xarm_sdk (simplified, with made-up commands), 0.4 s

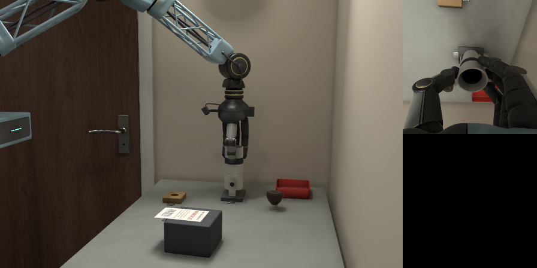R 761 412 988, 0 1 -100, 6 100 1, 52, tips 0 -33 175, 30 24 176, 0 41 178, -30 27 177. Camera 858 -1001 1272, -14 98 -15, 99 14 0
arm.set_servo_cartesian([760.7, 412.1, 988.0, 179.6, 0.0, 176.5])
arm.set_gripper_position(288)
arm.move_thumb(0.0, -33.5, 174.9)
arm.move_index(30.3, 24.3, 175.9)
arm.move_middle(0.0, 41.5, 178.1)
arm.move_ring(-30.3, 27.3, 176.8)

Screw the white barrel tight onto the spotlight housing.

arm.set_servo_cartesian([761.7, 415.9, 987.7, 179.8, -0.2, 131.9])
arm.set_gripper_position(207)
arm.move_thumb(0.0, 4.9, 157.9)
arm.move_index(30.3, 11.8, 172.1)
arm.move_middle(0.0, 10.6, 170.1)
arm.move_ring(-30.3, 9.2, 171.0)
